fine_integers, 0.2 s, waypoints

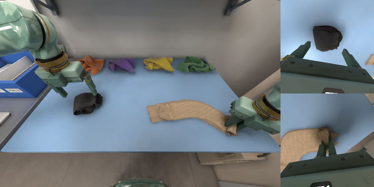R 376 -346 815, 4 3 -100, -63 -78 -5, 9. L 475 237 890, 0 -1 -100, 8 -100 1, 105. Base. Head 0 50. Camera 240 0 1166, 64 0 -77, 0 -100 0
37620,-34622,81533,-29245,10331,-415,893,47513,23651,89016,31299,1197,7,10533,0,0,0,-6,8727

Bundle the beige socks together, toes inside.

37868,-34332,81335,-29247,10332,-426,866,47543,23636,89006,31300,1198,0,10533,9,10,2,-6,8719
